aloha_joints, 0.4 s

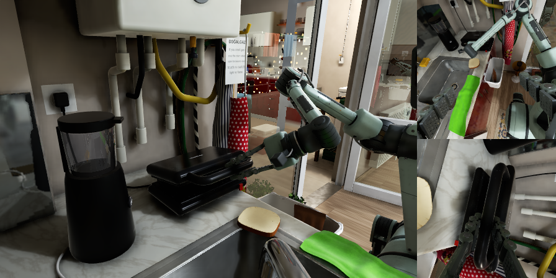R joints -45 135 49 109 -115 101 39, 591 -398 119, 37 -76 -53, 1 -57 82, 21. L joints 122 39 -44 108 -58 89 28, 321 16 406, 31 -72 -62, -92 -38 -1, 116. Torso joints 294. Camera 1073 37 418, -63 -71 -31, -75 66 1
[2.135, 0.673, -0.761, 1.878, -1.018, 1.552, 0.483, 1.00, -0.789, 2.353, 0.855, 1.906, -2.013, 1.764, 0.683, 0.18, 0.294]

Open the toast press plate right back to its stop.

[2.137, 0.671, -0.762, 1.876, -1.019, 1.553, 0.484, 1.00, -0.640, 2.328, 0.817, 1.830, -2.070, 1.796, 0.451, 0.15, 0.294]
